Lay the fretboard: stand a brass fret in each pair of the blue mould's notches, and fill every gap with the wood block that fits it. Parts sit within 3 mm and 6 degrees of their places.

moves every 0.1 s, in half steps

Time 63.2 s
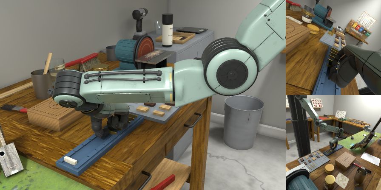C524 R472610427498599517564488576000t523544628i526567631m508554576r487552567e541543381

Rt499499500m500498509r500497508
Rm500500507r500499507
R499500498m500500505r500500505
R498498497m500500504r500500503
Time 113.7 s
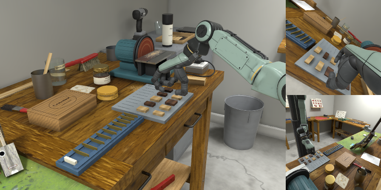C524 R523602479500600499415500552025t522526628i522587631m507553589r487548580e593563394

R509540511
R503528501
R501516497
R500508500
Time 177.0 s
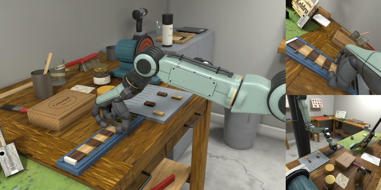C524 R473609431499600497415501553020t523529629i523582631m508554575r487552567e580562385

Rt500497500i499504500
Rt500497500i499505500m500499502r500499502
Rm500499507r500498506
Ri500501499r500499506
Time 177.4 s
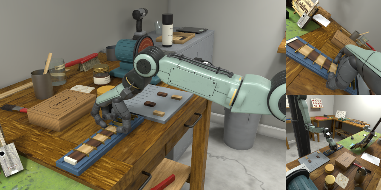C524 R473609431499600497415501553026t522525629i522587631m508553580r487550571e580562385

Rt500500499m500500507r500499507
Rm500500507r500499506
Rt500501500m500499506r500498505
R500496500r500499503
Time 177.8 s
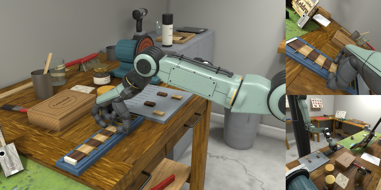C524 R473609431499600497415501553025t522526629i522586630m508552588r487549579e580562385

R500492500
R500486500m500500501
R501480502
R510478513
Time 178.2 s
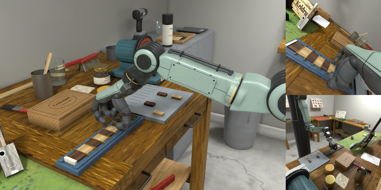C524 R474606431499600497415500553024t522526629i522586630m508552590r487549579e580562385

R520480530
R535488554
R549496573502498499500
R556500581
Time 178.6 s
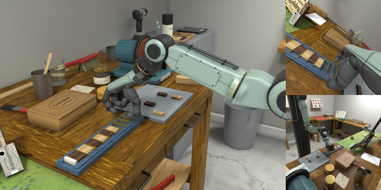C524 R481604442499600497415500552024t522526629i522586630m508552590r487549579e582562387

R554500582502500499500
R554500582503500498500
R553500580
R553500580503500498500
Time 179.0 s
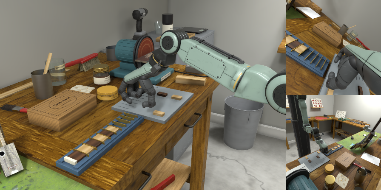C524 R495604463499600499415500552024t522526629i522586630m508552590r487549579e584562392

R554500578
R546502568
R535506554
R521514532
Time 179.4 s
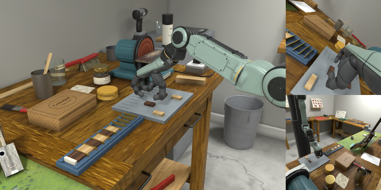C524 R503604476500600500414500552024t522526629i522586630m508552590r487549579e585560398

R509518511
R502514503
R500508500
R500504500
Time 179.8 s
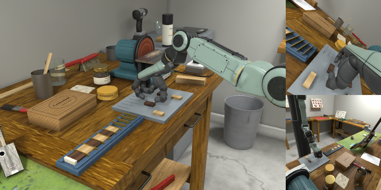C524 R504607477500600500415500552024t522526629i522586630m508552590r487549579e585560399

hold
hold
hold
R499508498
R498514497
